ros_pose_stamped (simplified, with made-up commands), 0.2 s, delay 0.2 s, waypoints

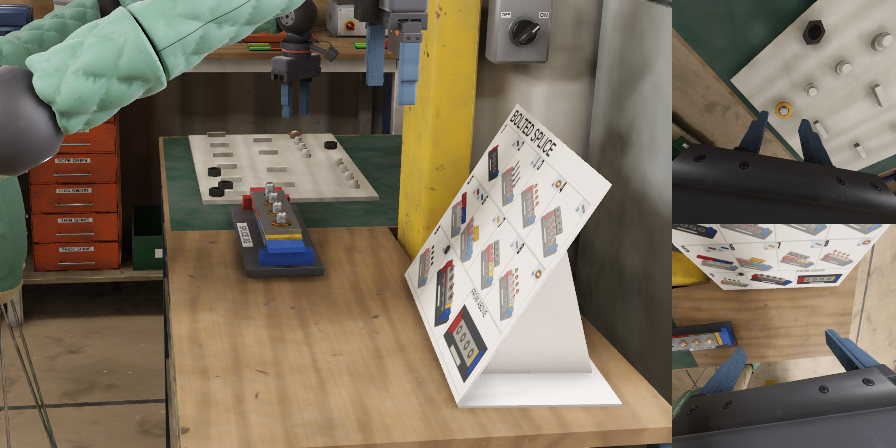R 604 -713 332, 0 0 -100, 0 -100 0, 110. L 759 350 70, 0 0 -100, -83 -56 0, 43. Camera 164 -1978 581, 27 91 -30, 96 -28 3
right_pose: {position: {x: 0.6042, y: -0.7125, z: 0.3318}, orientation: {x: -1.000, y: 0.000, z: 0.001, w: 0.001}}
right_gripper: {position: 0.1100}
left_pose: {position: {x: 0.7587, y: 0.3497, z: 0.0701}, orientation: {x: -0.883, y: 0.470, z: 0.000, w: 0.002}}
left_gripper: {position: 0.0433}

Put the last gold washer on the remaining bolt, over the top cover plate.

right_pose: {position: {x: 0.6050, y: -0.7115, z: 0.3320}, orientation: {x: -1.000, y: 0.000, z: 0.002, w: 0.000}}
left_pose: {position: {x: 0.7595, y: 0.3502, z: 0.0327}, orientation: {x: -0.883, y: 0.470, z: -0.001, w: 0.002}}
